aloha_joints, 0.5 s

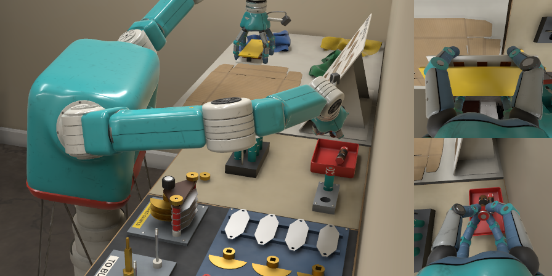R joints 104 43 -86 76 -51 39 -77, 608 13 917, 23 73 -65, 54 -65 -53, 15, tips 0 -14 123, 15 0 122, 0 15 123, -14 0 123. L joints 122 85 -86 109 -60 100 -7, 406 318 1002, 0 0 -100, 54 -84 0, 101, tips 0 60 124, 59 0 124, 0 -55 124, -54 0 124. Torso joints 270. Base. Camera 401 -1384 1536, -7 90 -43, 100 8 1
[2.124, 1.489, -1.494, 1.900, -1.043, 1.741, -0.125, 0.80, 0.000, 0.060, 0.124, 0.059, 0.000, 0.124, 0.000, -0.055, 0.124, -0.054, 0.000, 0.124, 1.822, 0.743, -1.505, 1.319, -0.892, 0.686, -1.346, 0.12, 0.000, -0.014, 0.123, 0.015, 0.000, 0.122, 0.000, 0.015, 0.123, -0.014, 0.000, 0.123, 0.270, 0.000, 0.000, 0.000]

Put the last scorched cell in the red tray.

[2.125, 1.489, -1.494, 1.899, -1.043, 1.742, -0.125, 0.69, -0.001, 0.050, 0.124, 0.048, -0.003, 0.125, -0.005, -0.039, 0.124, -0.039, -0.003, 0.124, 1.804, 0.669, -1.516, 1.268, -0.911, 0.655, -1.341, 0.00, 0.000, 0.000, 0.115, -0.003, 0.000, 0.112, 0.000, -0.005, 0.112, 0.005, 0.000, 0.112, 0.271, 0.000, 0.000, 0.000]
